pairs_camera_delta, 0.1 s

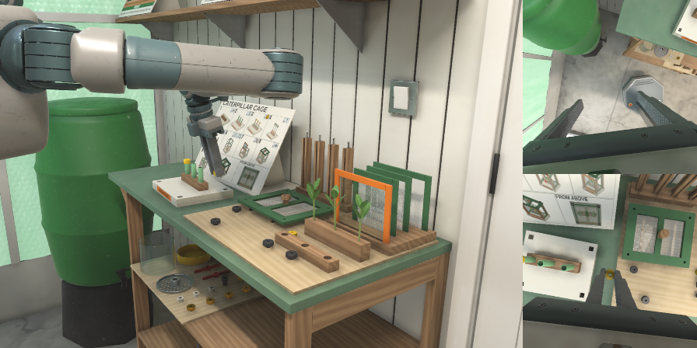R -129 -10 1333, 20 90 39, 55 22 -81, 21. L -772 -282 1470, 0 96 26, 86 14 -50, 128. Base. Camera 456, 0 -96 -26

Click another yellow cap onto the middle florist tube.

R: position x=-43 y=-31 z=+53 rotation rx=+2.9 ry=+1.1 rz=-3.9 grip=-10 | L: position x=+0 y=+0 z=+0 rotation rx=+0.0 ry=+0.0 rz=-0.1
